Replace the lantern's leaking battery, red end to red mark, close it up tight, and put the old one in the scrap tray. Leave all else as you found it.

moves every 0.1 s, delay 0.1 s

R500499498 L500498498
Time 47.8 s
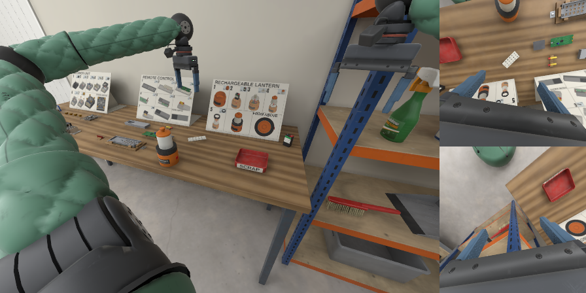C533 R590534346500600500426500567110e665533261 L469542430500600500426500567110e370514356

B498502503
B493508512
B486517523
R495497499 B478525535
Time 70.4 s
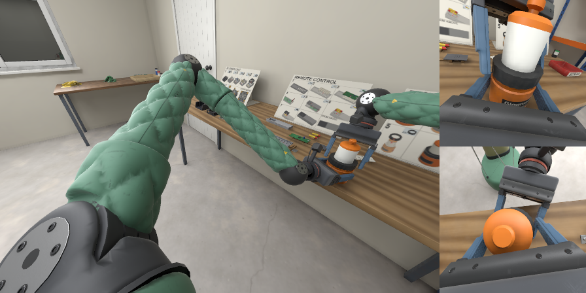C533 R615590360463589474444500583094e667524250 L618598361595516527528500404083e474519398

R500498500501557501500
R499497500501557500500e510480463
R500498500501556500500
R500497500500553500500e498467474
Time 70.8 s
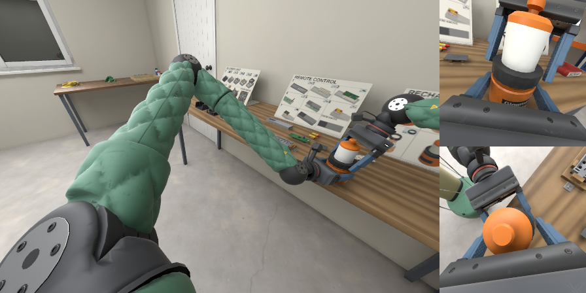C533 R615590361455589505510500599094e672519237 L618598361595516527528500404083e473519398

R500498500501550500500e490459483
R500498500501546500500
R500498499501544500500e470445501 L499499499
R500499499500542500500
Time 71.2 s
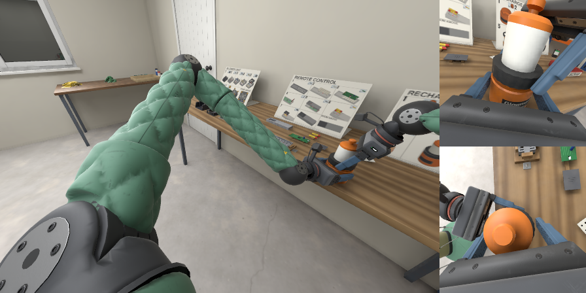C533 R615590362469589534573500568094e668501228 L618598362595516527528500404083e474520398

R500498500500539500500e447435521
R500498500500537500500
R500498499500536500500
R501499498499535500500e426452535
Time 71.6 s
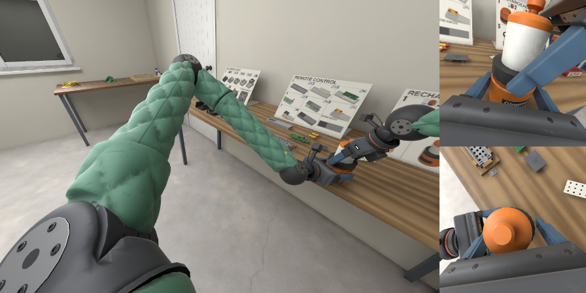C533 R616590362494589546599500513094e638466236 L618598362595516527528500404083e474520398

R501498498499534500500e436467533
R501499498500532500500e455483528
R501499498500527500500e474494522
R501499498500520500460e487502517
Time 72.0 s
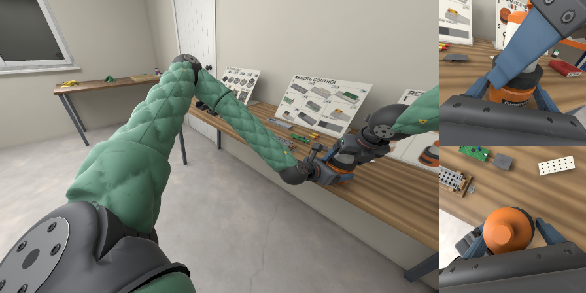C533 R617590361512589544596501472094e620455243 L618598361595516527528500404083e475519398

R500499499500511499460e502507510
R499499499500504499460
R500499498500501500490
R500499499500499500490e514510503
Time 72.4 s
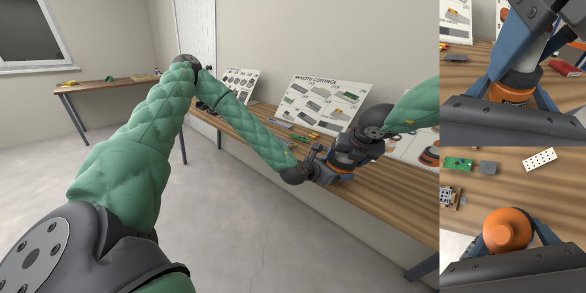C533 R617590361521589541589500454083e616454246 L618598361595516527528500404083e475519398

R500499499500495500490e529517498
R500499499500488500500e546526490
R500498499500477500500
R500498499500467500500
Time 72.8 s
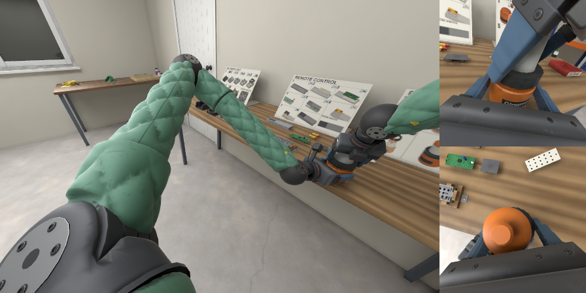C533 R617590361516589543593500464083e631461240 L618598361595516527528499404083e475519398

R500498499500462500500
R499498499501461500500
R499498499501461500500
R499498499501461500500
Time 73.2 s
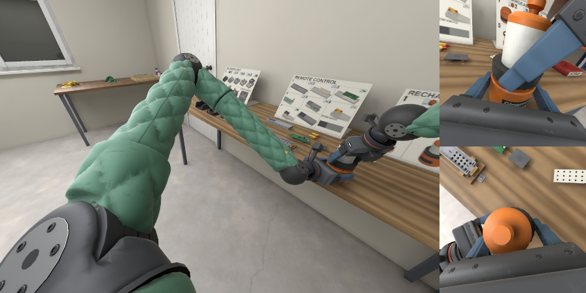C533 R616590361493589545599500516083e658484229 L618598361595517527528500404083e474519398

R499498499501460500500e544570494
R499498499501459500500
R499497499501457500500
R499497499501455500500e516554517
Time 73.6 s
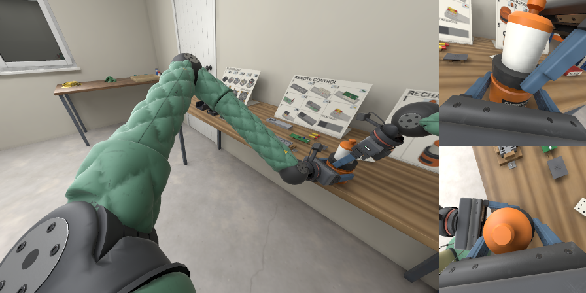C533 R615590361472589535579500561083e670504227 L618598361595517527528500404083e474519398

R499497499501452500500
R499497499501450500500e501540533
R499497499501448500500
R499497499501447500500e489526543
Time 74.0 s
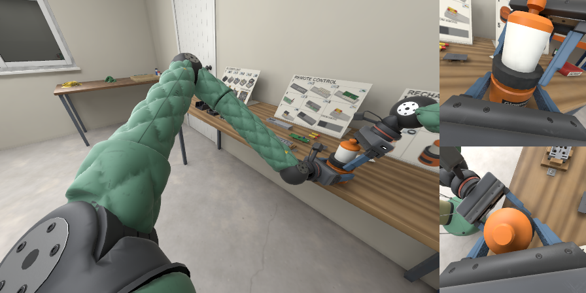C533 R615590361456589507516500599083e673524238 L618598361595517527528500404083e474518398

R499497499501448500500
R499496498501448500500e482515544
R500496498501449501500e480510543
R500496498501448501500e479507540
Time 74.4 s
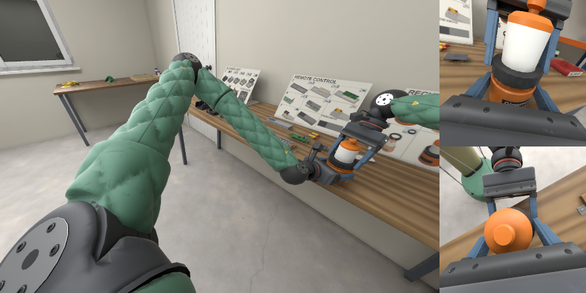C533 R615589360460589479454500589083e669528249 L618598361595517528528500404083e474518398

R501496499501448500500e479507537
R501496499500448500500e479505534
R501496499500452500500e482500526
R501496499500455500500e481484520
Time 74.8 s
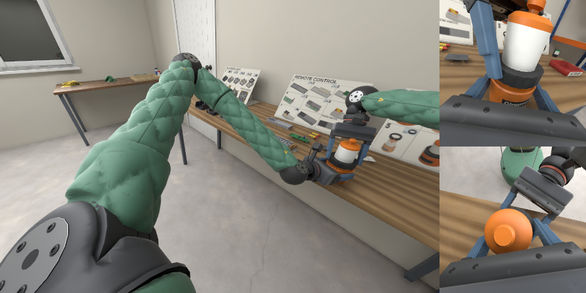C533 R616589360488589456403500526083e660528264 L618598361595517528528500404083e474519397

R501496498500468500500e485483513
R501497499500481500500e490492510
R500500499500492500500
R500499499500497500500
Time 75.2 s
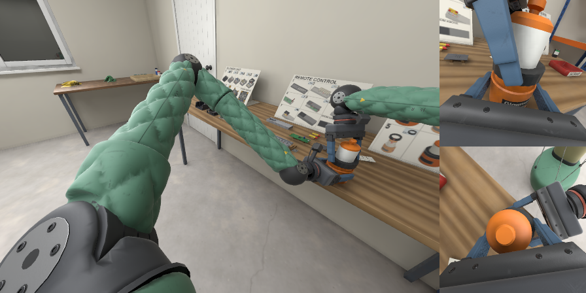C533 R616589360506589455401500486083e657522267 L618598361595516528528500404083e475519398

hold
hold
R500499499500500500514
R500499499500500500509
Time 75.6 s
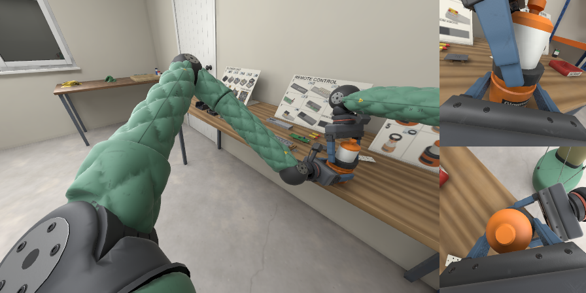C533 R616589360507589455401500485083e656522267 L618598361595516527528500404083e474519398

hold
hold
R499497498501501500500
R499494498501505500500
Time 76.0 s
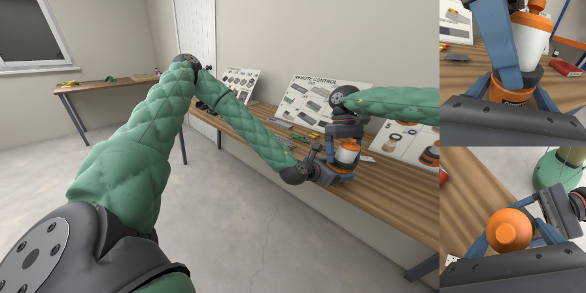C533 R616589360507589455401500485092e656522267 L618598361595516527528500404083e474519398

R500490498500511500500
R500484499500520500500
R499480499500525500500e501498498
R499483499500519500500e500498499
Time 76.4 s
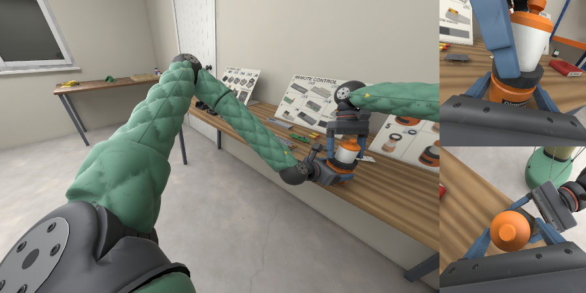C533 R616584360498589455400500505092e657522265 L618598361595516527528500404083e474519398

R499489498500511500460e499500501
R500496498500504500460
R500498499500502500460
R500498499500500501460
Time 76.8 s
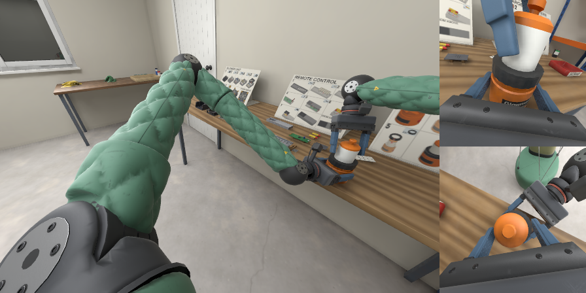C533 R616581360491589456402500520056e658519263 L618598361595516527528500404083e474519398

R500498498500500501460
R501499498500500500490
R500499499500500500490
R500499499500500500490
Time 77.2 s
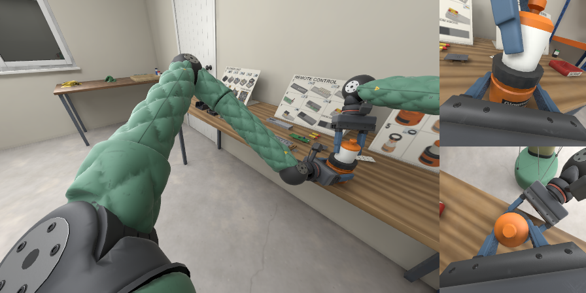C533 R616581360491589456402500520055e658520263 L618598361595517528528500404083e474519398

hold
hold
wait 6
R500498499500495500500
R500497499500489500500
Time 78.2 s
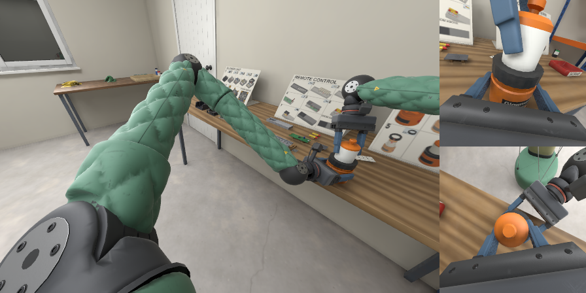C533 R616581360491589456402500519055e658520263 L618598361595517527528500404083e474519398

R499494499501483500500
R500493498501480500500
R500493498500481499500e493499509
R500495499500485499500e493499509
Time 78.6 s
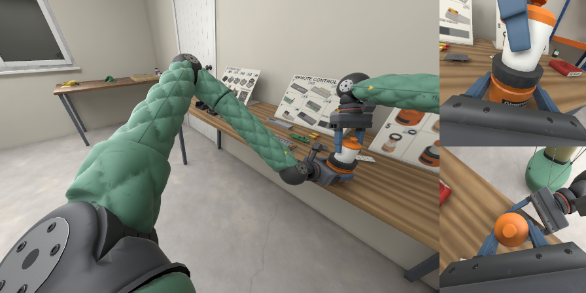C533 R616579360502589455400500495055e657519265 L618598361595516527528500404083e474519398

R500496499500492500500
hold
hold
hold
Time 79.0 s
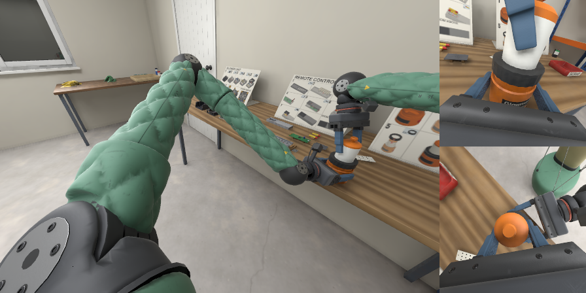C533 R616579360507589456401500485055e656518265 L618598361595517527528500404083e474519398

hold
hold
R499498499
R499497499
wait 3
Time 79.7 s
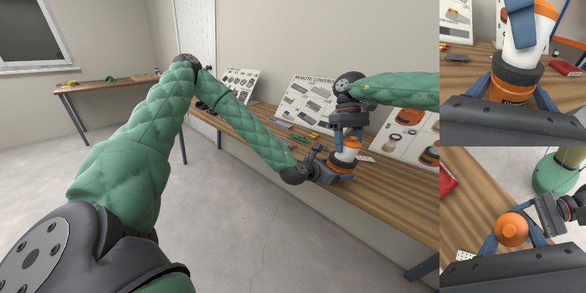C533 R616578360507589456401500485055e655518266 L618598361595517527528500404083e474519398

R500493499
R500485499
R500471498e493488503
R500461498e486471501
R503463499500503500500e485471501
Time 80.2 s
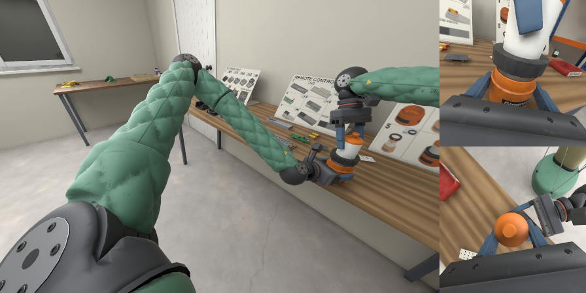C533 R616573360507589455401500485055e654515265 L618598361595516527528500404083e474519398

R508475501500508500500
R523488505500519500500
R538495509500531500500
R549501512500541500500e508516500
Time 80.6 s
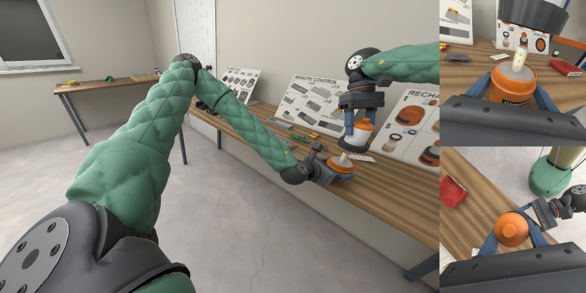C533 R620562361501589455400500498055e652506263 L618598361595517527528500404083e475519398

R552505514500544500500e508518500
R545516513501539500500e509522502
R534529509501530500500e510527504
R519541505500517500500e507528506
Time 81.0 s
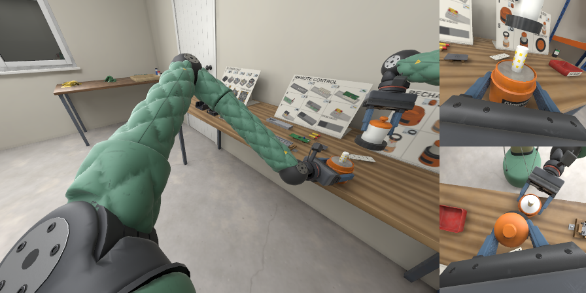C533 R641567368474589463418500557055e657514260 L618598361595517527528500404083e474519398

R508548501500507500500
R501549500
R500547499
R499538499
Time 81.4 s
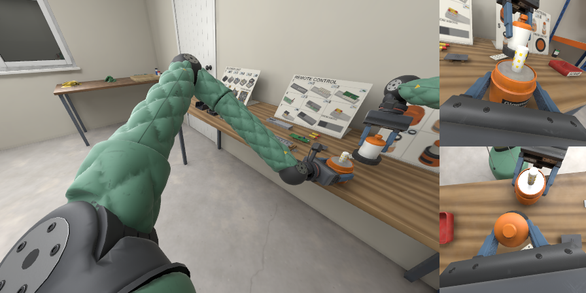C533 R645584369470589466425500566055e660521261 L617598361595517527528500404083e474519398

R500528498e499519509
R500517498
R500509499
R500505499
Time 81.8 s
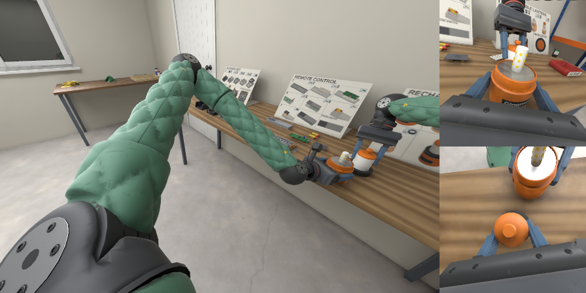C533 R644597369470589466425500566055e661527262 L617598361595516527528500404083e473519398

R500502499500500500525
hold
hold
hold
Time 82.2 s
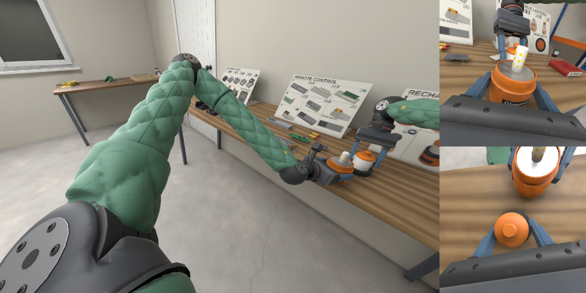C533 R645599369470589466425500566078e661528262 L618598361595517527528500404083e474519398

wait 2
R500494498
R500486498
R500469498
R500453499500500500460e492485503
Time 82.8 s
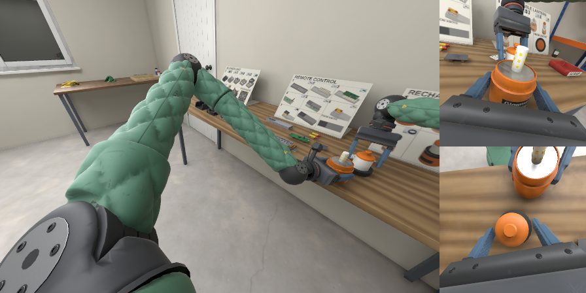C533 R645596369470589466425500566080e661526261 L617598361595517527528500404083e474519398

R499443499501501499500e490477504
R497441498501504499500e491478502
R491451497502513497500e497481493
R486469496504523495500e503483484
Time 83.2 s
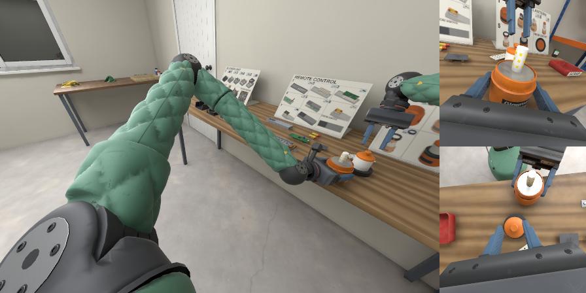C533 R644576369470590468426500568040e659517260 L618598361595517527528500404083e474519398

R479485494505535492500e507480475
R473494493506544490500e506475469
R470499493505549488500e500469472
R471499492503549487500e490463480
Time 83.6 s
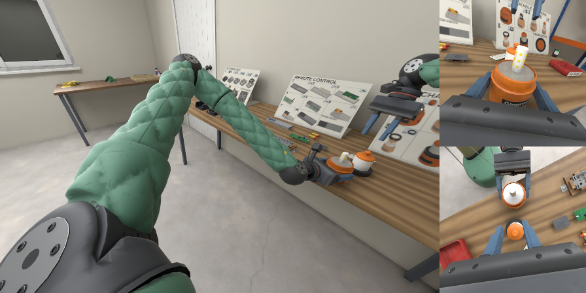C533 R634569367471595491472500596040e661501244 L617598361595517527528500404083e474519398

R471499492500549487500e480458490
R473499490498549488500e472455498
R473500489496548488500e464454507
R475501488495544489500e459459514
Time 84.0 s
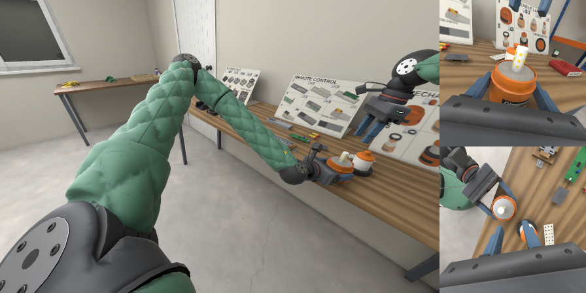C533 R623569364488599505540500591040e650481240 L618598361595517527528500404083e474519398

R481509490495534492500
R488519493496524496500e487499519
R495530495498513498500e508520518
R499535497e513526517
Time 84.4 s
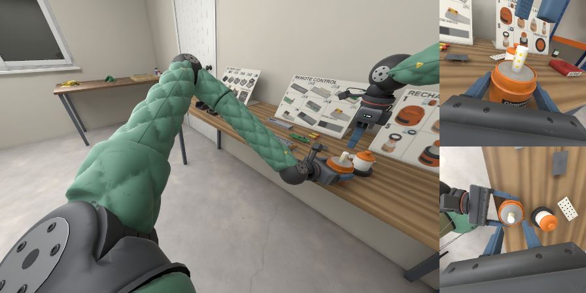C533 R617573361500600501574499567040e642473244 L618598361595517527528500404083e475519398

R500529498500500500500e508521516
R499520499e504515514
R499510499
R500506499500500500460
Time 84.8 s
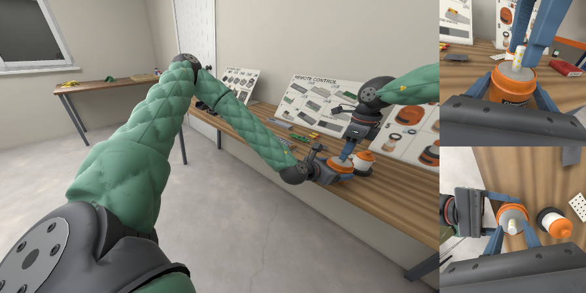C533 R616585361500600500577500564040e645479247 L618598361595516527528500404083e474519398

hold
hold
hold
hold
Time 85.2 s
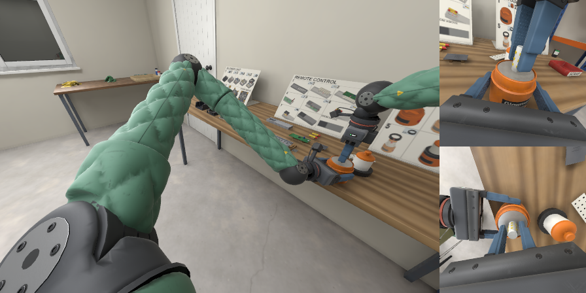C533 R616587361500600500577500564017e645480248 L618598361595516527528500404083e474519398

hold
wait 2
R500492498
R500485498
R503479495
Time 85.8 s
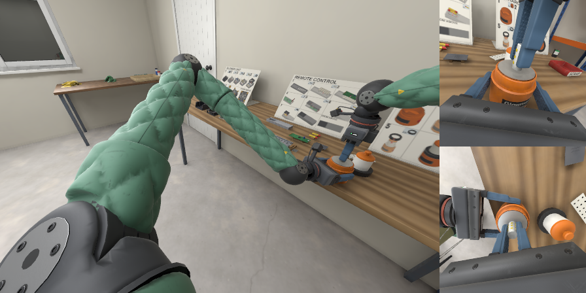C533 R616586361500600500577500564017e645480248 L618598361595516527528500404083e474519398

R509478489
R521484476
R531494466e530516468
R539500459e536522461
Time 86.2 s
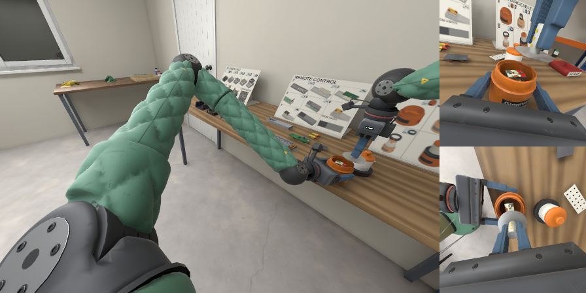C533 R624579353500600501576499564017e651479236 L618598361595516527528500404083e475519398

R541506458
R529517468e529528475
R518530479e527535490
R508541491e518532506
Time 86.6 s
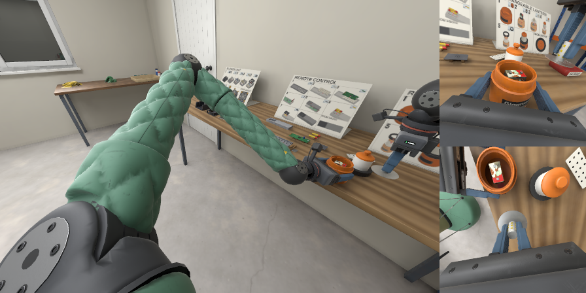C532 R635584341500600501577500564017e660485224 L618598362595517527528500404083e474519399

R503545497e511525514
R499537499e507521516
R499526499e510524511
R499516499e511526507
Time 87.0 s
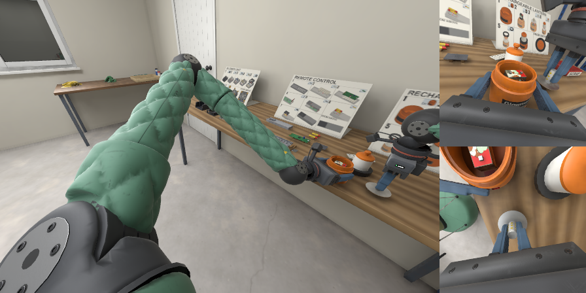C533 R637602339500600500577500564017e667497226 L618598361595517527528500404083e474519398

R500510499e510523505
R500504499e506516505
R500500499500500500514e503509505
hold
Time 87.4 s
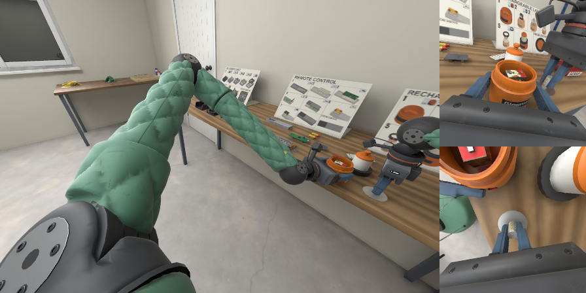C533 R637605339500600500576500564017e669501226 L618598362595517527528500404083e474519398

hold
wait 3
R499494499
R499486499
R500470499
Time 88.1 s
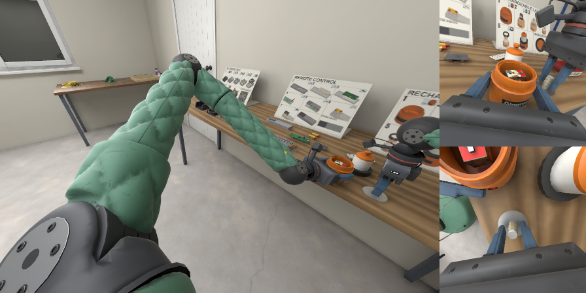C533 R637604339500600500577500564031e669501226 L618598361595517527528500404083e474519398

R500455499e495487495
R496447503e492483498
R490449509e489484506
R478465521e486489524
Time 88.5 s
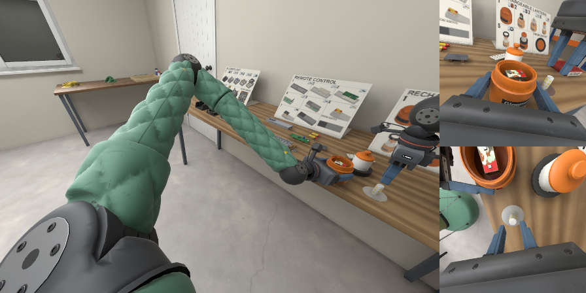C533 R636586340500600500577500564031e666493223 L618598362595517527528500404083e474519398

R467481532e482494540
R461493540e480499550
R461499539e480503550
R469506530e484507542
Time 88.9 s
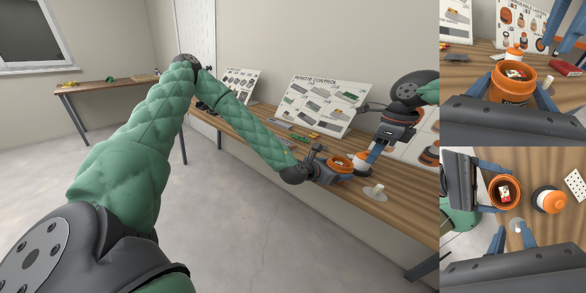C533 R625579352500600500577500564031e660490234 L618598362595517527528500404083e474519398

R481513518
R492513507
R498509501
hold
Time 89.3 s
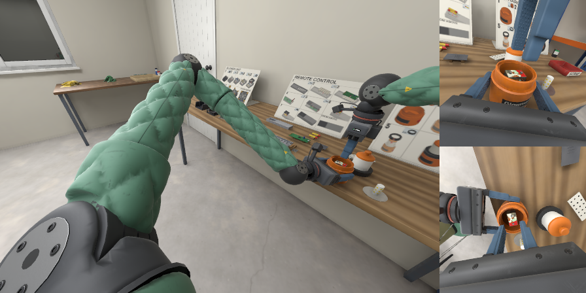C533 R616584361500600500577500564031e655492246 L618598361595517527528500404083e474519398

R500501498
hold
hold
R500498499
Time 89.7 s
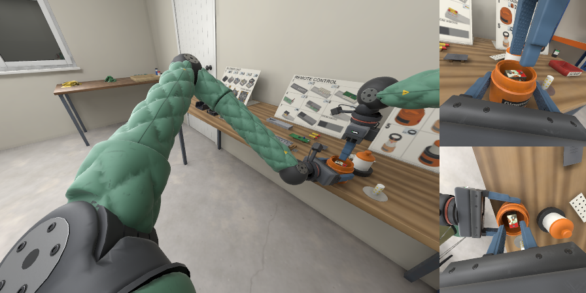C533 R616585361500600500577500564031e655492246 L618598361595517527528500404083e474519398

hold
R500499499
R500504499501502500500
R500510499500503500500
R500513499500502500500
R499513499500501500500
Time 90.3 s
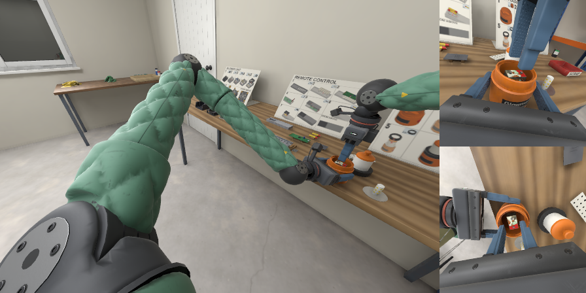C533 R616587361500600500578500563031e655493246 L618598361595517527528500404083e474519398

R500513499
R500513499
R500510499
R500506499e500506507
